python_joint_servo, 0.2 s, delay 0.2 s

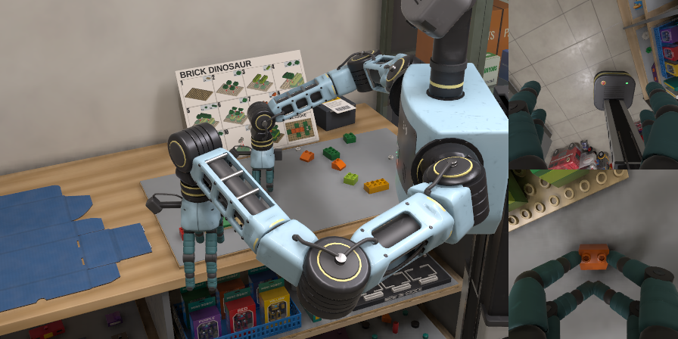R joints 35 74 -56 90 -105 71 -75, 425 -448 33, 0 0 -100, -1 -100 0, 24, tips 19 -19 130, 19 21 131, -19 5 125, -19 -5 125. L joints 78 47 -60 97 -96 112 -42, 489 228 297, 0 0 -100, 0 -100 0, 112, tips 19 66 131, 19 -66 131, -19 -66 131, -19 66 131. Torso joints 805. Base. Camera 322 1175 1012, 7 -87 -49, -100 -6 -4
right.servo_j([0.613, 1.283, -0.978, 1.577, -1.825, 1.237, -1.303])
right.gripper.move(0.024)
right.move_thumb(0.019, -0.019, 0.130)
right.move_index(0.019, 0.021, 0.131)
right.move_middle(-0.019, 0.005, 0.125)
right.move_ring(-0.019, -0.005, 0.125)
left.servo_j([1.366, 0.812, -1.044, 1.698, -1.671, 1.960, -0.742])
left.gripper.move(0.112)
left.move_thumb(0.019, 0.066, 0.131)
left.move_index(0.019, -0.066, 0.131)
left.move_middle(-0.019, -0.066, 0.131)
left.move_ring(-0.019, 0.066, 0.131)
torso.move(0.805)
base.move(0.000, 0.000, 0.000)

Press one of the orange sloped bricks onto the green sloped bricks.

right.servo_j([0.632, 1.307, -0.963, 1.608, -1.809, 1.273, -1.287])
right.gripper.move(0.010)
right.move_thumb(0.019, 0.012, 0.113)
right.move_index(0.019, -0.026, 0.099)
right.move_middle(-0.019, -0.024, 0.104)
right.move_ring(-0.019, 0.024, 0.104)
left.servo_j([1.366, 0.813, -1.044, 1.699, -1.671, 1.960, -0.741])
